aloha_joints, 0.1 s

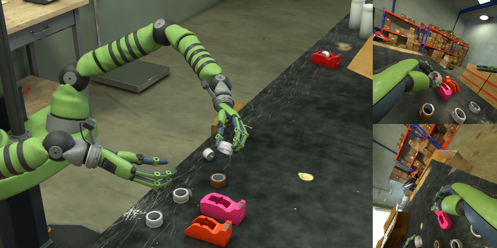R joints 56 65 96 91 -87 36 108, 791 -221 224, 38 91 -16, 84 -41 -36, 22, tips 20 67 141, 23 104 144, 6 102 144. L joints 26 51 46 80 28 19 -34, 798 48 120, 2 -84 -55, -96 14 -26, 39, tips 26 -63 143, 23 -119 140, 5 -115 143. Torso joints 446. Camera 1527 -1199 986, -48 73 -48, 84 54 -3
[0.453, 0.888, 0.799, 1.400, 0.488, 0.330, -0.594, 0.33, 0.026, -0.063, 0.143, 0.023, -0.119, 0.140, 0.005, -0.115, 0.143, 0.976, 1.133, 1.669, 1.596, -1.521, 0.636, 1.879, 0.18, 0.020, 0.067, 0.141, 0.023, 0.104, 0.144, 0.006, 0.102, 0.144, 0.446]

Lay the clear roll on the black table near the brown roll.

[0.273, 0.764, 0.517, 1.367, 0.379, 0.380, -0.444, 0.20, 0.026, -0.075, 0.138, 0.023, -0.113, 0.143, 0.006, -0.108, 0.144, 0.978, 1.124, 1.667, 1.594, -1.523, 0.641, 1.884, 0.19, 0.021, 0.067, 0.141, 0.023, 0.104, 0.144, 0.006, 0.102, 0.144, 0.446]
